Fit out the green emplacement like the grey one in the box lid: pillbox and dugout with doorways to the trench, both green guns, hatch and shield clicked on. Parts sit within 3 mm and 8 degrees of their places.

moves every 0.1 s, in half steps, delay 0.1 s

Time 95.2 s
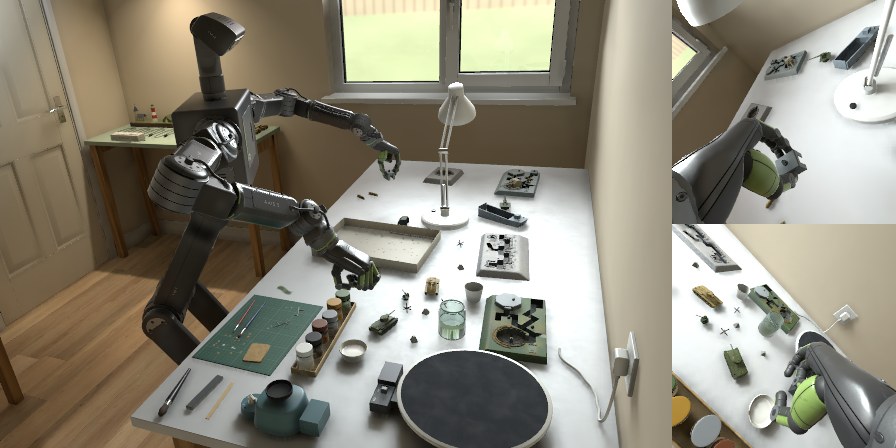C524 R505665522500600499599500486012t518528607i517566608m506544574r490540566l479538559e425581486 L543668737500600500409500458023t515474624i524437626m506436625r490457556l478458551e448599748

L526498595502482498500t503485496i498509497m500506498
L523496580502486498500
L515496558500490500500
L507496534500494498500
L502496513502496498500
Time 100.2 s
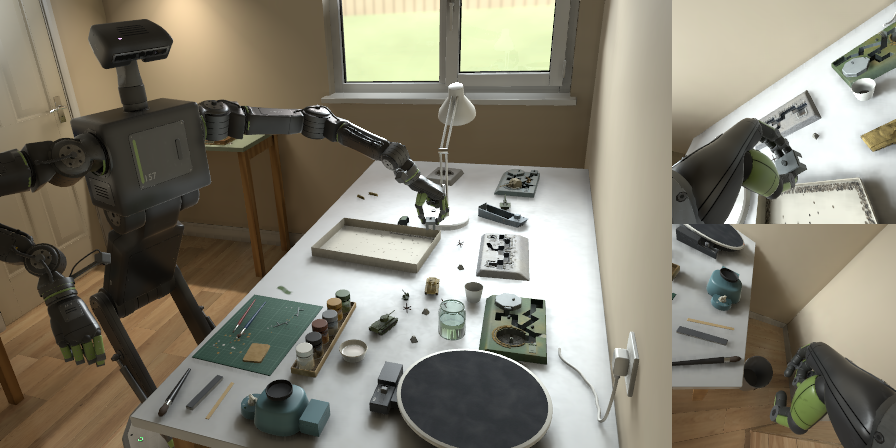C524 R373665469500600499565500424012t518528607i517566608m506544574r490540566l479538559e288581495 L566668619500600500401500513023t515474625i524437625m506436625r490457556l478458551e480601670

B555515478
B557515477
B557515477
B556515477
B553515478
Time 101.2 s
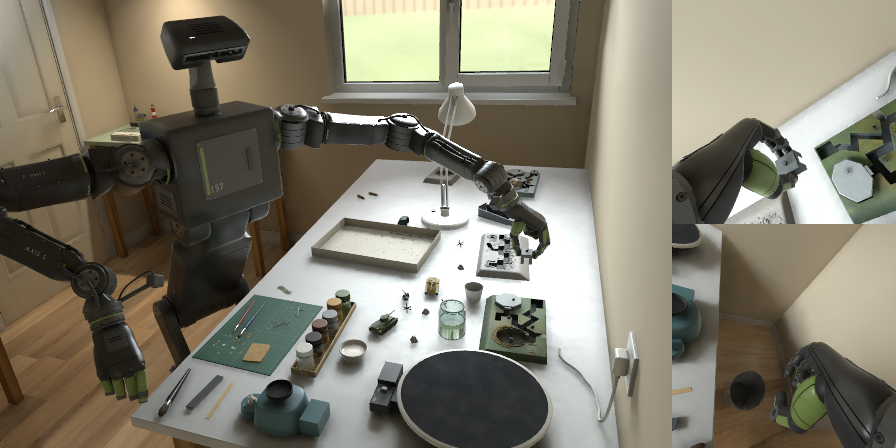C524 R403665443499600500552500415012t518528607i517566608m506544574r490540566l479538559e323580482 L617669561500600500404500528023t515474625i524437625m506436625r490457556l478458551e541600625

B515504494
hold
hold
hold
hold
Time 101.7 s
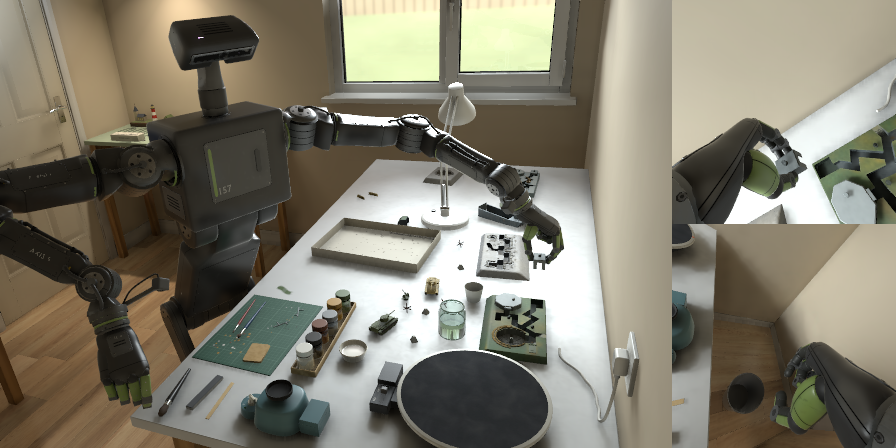C524 R405665440500600500551500414012t518528607i517566608m506544574r490540566l479538559e327580480 L621668555500600500404500530023t516474625i524437625m506436625r490457556l478458551e548600618

hold
hold
hold
hold
hold
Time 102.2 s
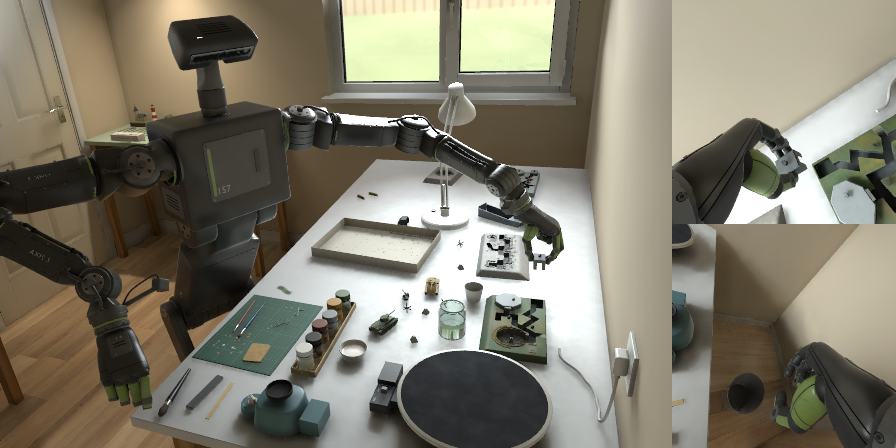C524 R406665440500600500551500414012t518528607i517566608m506544574r490540566l479538559e328581480 L621669554500600500404500530023t516474625i524437625m506436625r490457556l478458551e548601618

hold
L497514495
L496532489
L495548485500502500500
L497556485
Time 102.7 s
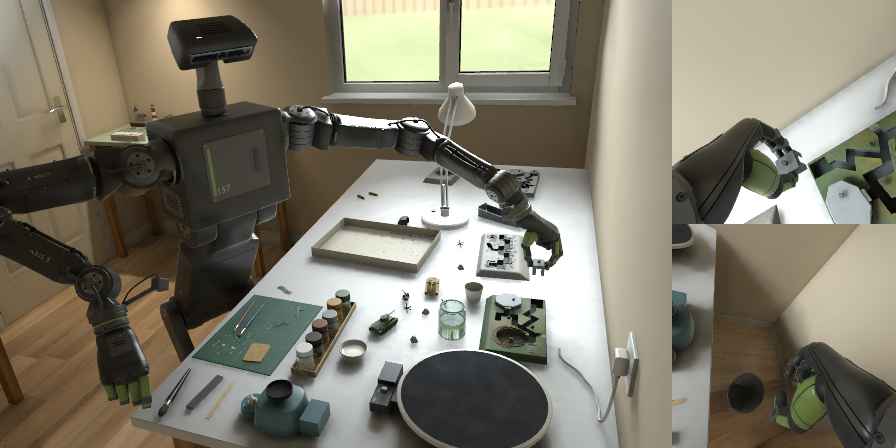C524 R405665440500600500551500414012t518528607i517566608m506544574r490540566l479538559e328581480 L621672553500600500404500530023t516474625i524437625m506436625r490457556l478458551e548602616

L495560485500502498500
L495554485498502498500
L494542487498502500500
L496528491t501484496i499508498
L499512496
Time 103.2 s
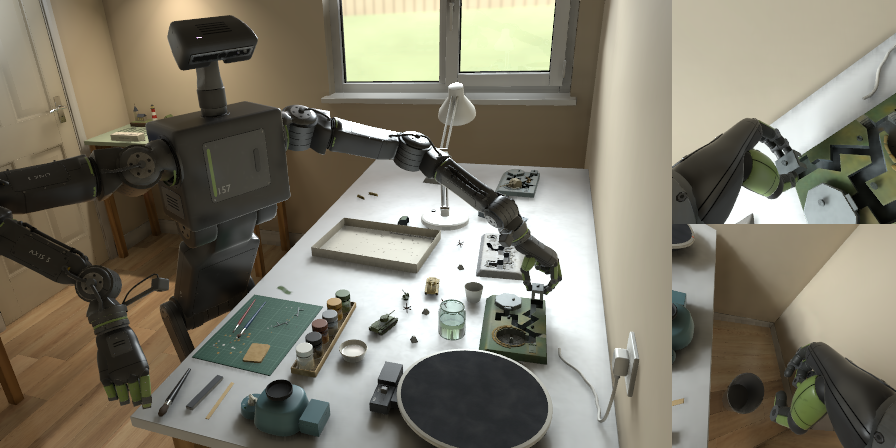C524 R406665440500600500551500414012t518528607i517566608m506544574r490540566l479538559e328581480 L620688549500600499405500532023t516474625i524437625m506436625r490457556l478458551e547610608

L498502500
hold
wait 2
L500498502
hold
hold
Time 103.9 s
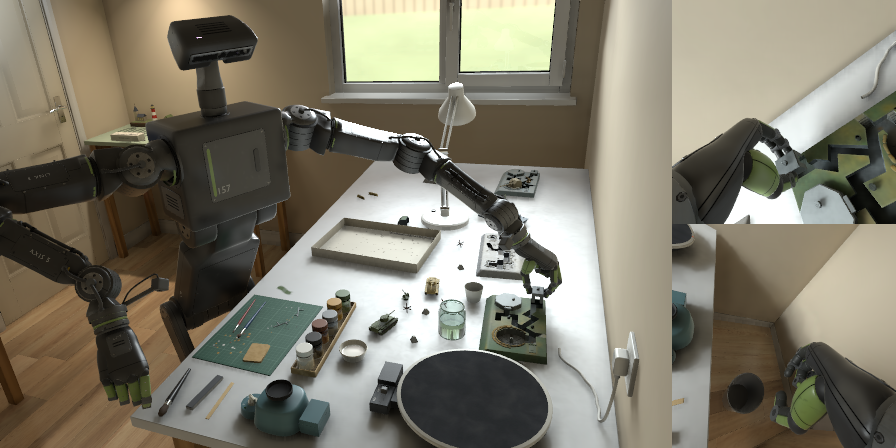C524 R405665440500600500551500414012t518528607i517566608m506544574r490540566l479538559e328581480 L620689548500600499405500532023t515474625i524437626m506436625r490457556l478458551e547611607

hold
L498504502
L498512502500500502500
L498512502
L498508500
L500506502
L500504502
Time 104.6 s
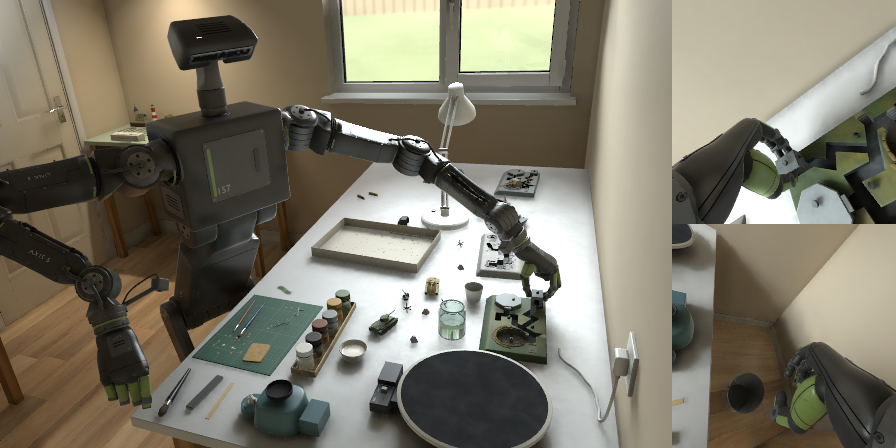C524 R406665440500600500551500414012t518528607i517566608m506544574r490540566l479538559e328581480 L620692548499600499405499531023t515474625i524437626m506436625r490457556l478458551e546612606

L502502502
L502502502
L502502502
L500502502
L498502502
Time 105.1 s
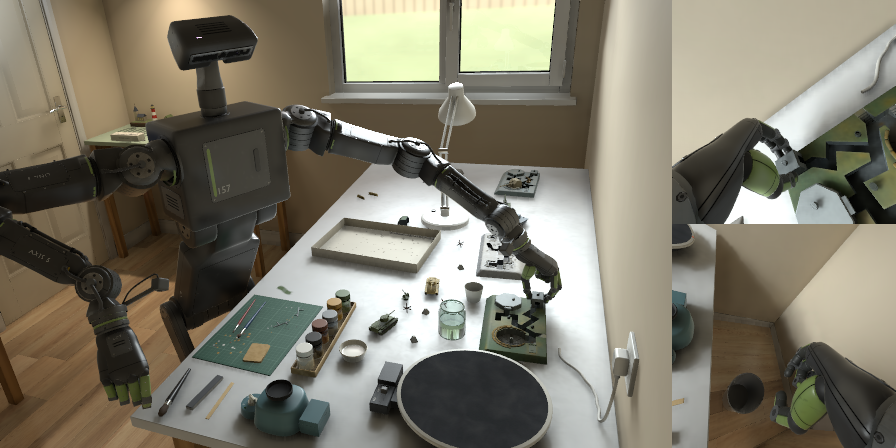C524 R406665440500600500551500414012t518528607i517566608m506544574r490540566l479538559e328581480 L620693548499600499405499532023t515474625i524437626m506436625r490457556l478458551e546613604

hold
L498500502
hold
hold
hold
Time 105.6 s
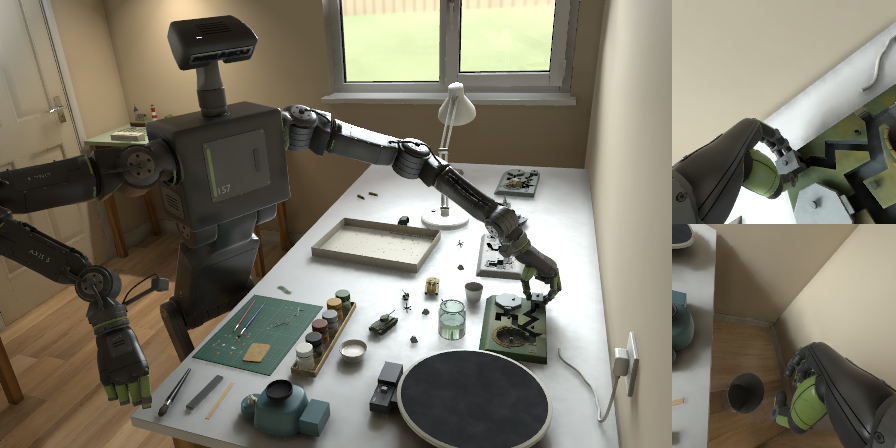C524 R405665440500600500551500414012t518528607i517566608m506544574r490540566l479538559e328581480 L620694549499600499405500532023t515474625i524437626m506436625r490457556l478458551e546614604

L500502502
L500508502
hold
L498500500
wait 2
Lt501488497i499507498m500504499
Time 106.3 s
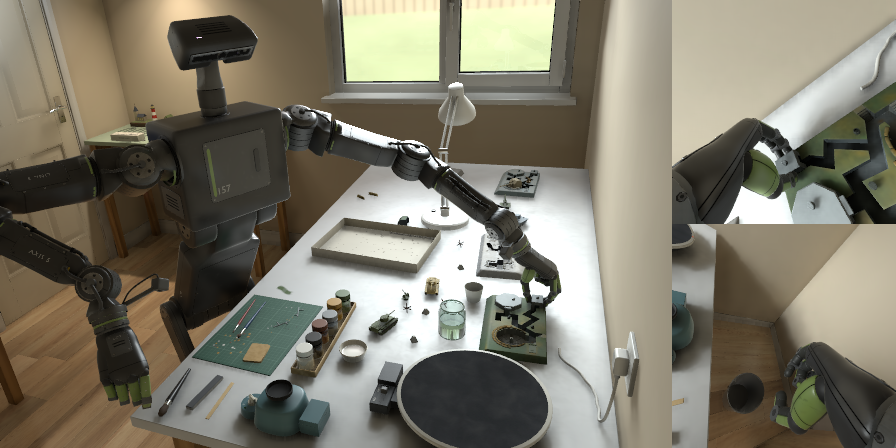C524 R406665440500600500551500414012t518528607i517566608m506544574r490540566l479538559e328581480 L620696548499600499405499531023t515474625i524437626m506436625r490457556l478458551e546615603

Lt500496499i500502499m500501499
Lt500501500i500499500m500499500
Lt500503500i500497500m500497500
Lt500505500i500495500m500495500
Li500493500m500494500r500502504l500501501
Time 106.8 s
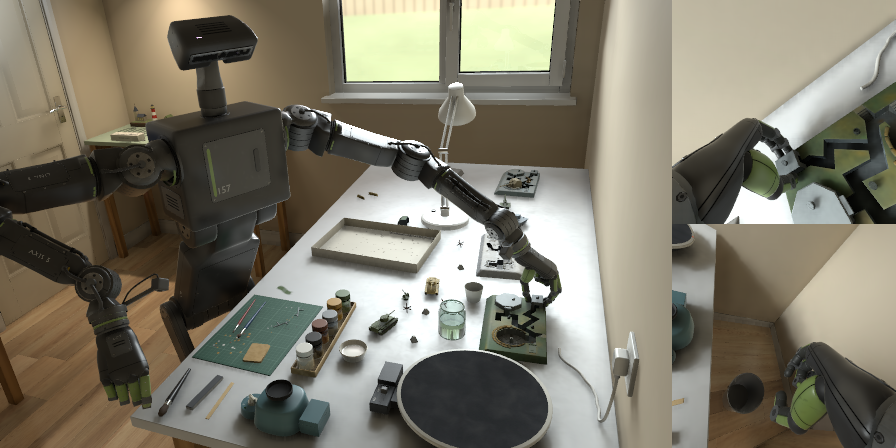C524 R405665440500600500551500414012t518528607i517566608m506544574r490540566l479538559e328581480 L620696548499600499405499531027t515476625i524435626m506434625r490457556l478458551e546615603

Lt500501500i500495500m500496500l501502505
Lt500499500r500502507l500501504
L500494502t500498500r500500504l500501503
L498478502r500500503l500500502
L496460501r500500502
